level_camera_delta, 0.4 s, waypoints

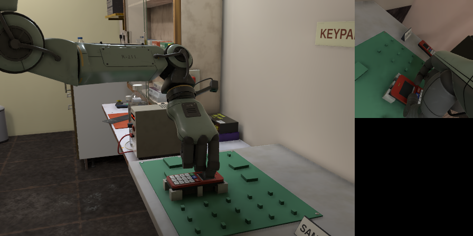R 48 307 678, 1 100 -2, 30 -2 -95, 12, tips 22 35 128, 23 78 130, 8 53 80, -14 50 71. Base. Camera 342, 0 26 97, 100 1 0

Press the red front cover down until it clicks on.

R500498500500500500504t500497501i500503501m500500510r500498509 B500500500
